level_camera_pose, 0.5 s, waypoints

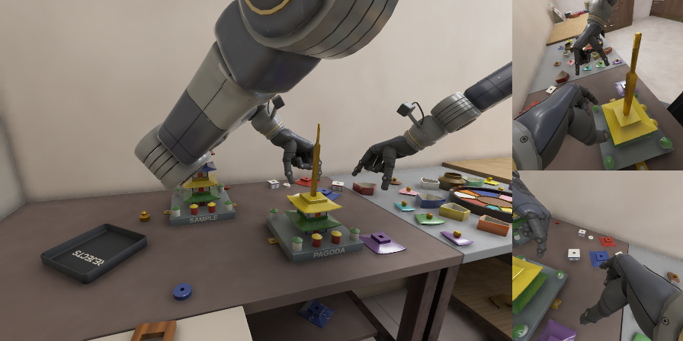R 309 212 634, -40 91 -11, -28 0 96, 71, tips 15 -12 123, 15 104 124, 6 44 74, -10 40 66, -21 39 60. L 127 200 600, 13 91 -39, -94 0 -33, 39, tips 15 -11 124, 15 -84 125, 6 -45 69, -10 -41 61, -22 -40 55. Camera 334, 0 29 96, 100 -1 0
R577553408460591489472500596071t500500500i500500500m500500500r500500500l500500500 L532550400513591461406500467039t500500500i500500500m500500500r500500500l500500500

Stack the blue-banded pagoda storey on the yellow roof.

Ri500501500 L534567436525593473427500431038m500501505r500501504l501500504
